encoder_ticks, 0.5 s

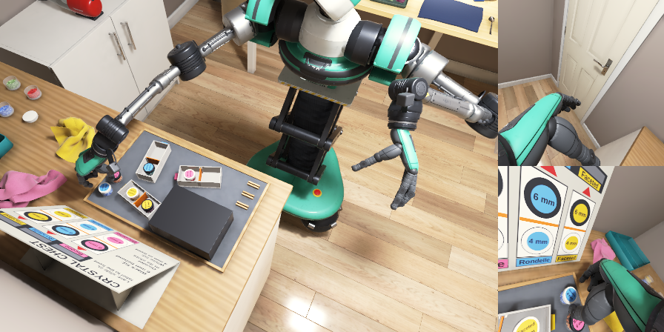R joints 81 32 -53 40 31 -72 49, 713 -437 77, -1 -1 -100, 71 -71 0, 29, tips 15 16 124, 15 77 126, 6 43 74, -10 40 66, -22 39 60. L joints 71 74 -36 133 53 -97 134, 499 280 294, 66 -37 -65, -36 -92 17, 96, tips 15 12 123, 21 -106 124, 4 -106 125, -13 -107 122, -28 -104 102. Torso joints 237. Base. Camera 960 190 976, -47 -24 -85, -45 89 0
2972,2414,1450,2506,2406,1229,2606,29,15,16,124,15,77,126,6,43,74,-10,40,66,-22,39,60,2850,2885,1637,3561,2657,949,3571,96,15,12,123,21,-106,124,4,-106,125,-13,-107,122,-28,-104,102,237,0,0,2048

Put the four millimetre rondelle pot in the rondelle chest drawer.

2969,2410,1450,2495,2405,1240,2603,29,15,17,124,15,77,126,6,43,74,-10,40,66,-21,39,59,2850,2884,1637,3561,2656,948,3571,96,15,12,123,21,-106,124,4,-106,125,-13,-107,122,-28,-104,102,237,0,0,2048
